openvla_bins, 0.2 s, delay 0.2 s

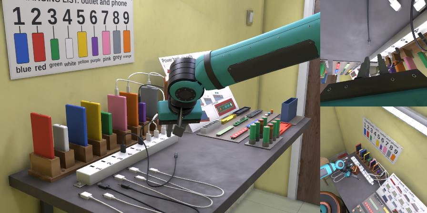R 41 73 974, -9 60 79, -99 4 -14, 23. Base. Camera 384, -1 -97 -23

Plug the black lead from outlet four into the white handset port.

128 129 129 128 132 129 53 128 128 128
